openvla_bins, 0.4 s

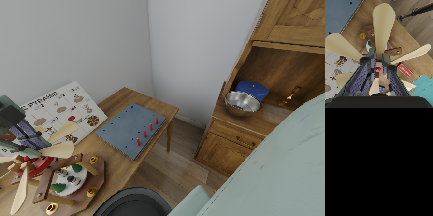R -347 112 295, 6 76 65, 19 63 -75, 12. Base. Head -35 43. Camera 597, 0 -73 -68

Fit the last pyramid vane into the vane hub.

128 131 131 127 128 127 18 128 128 128 128 128
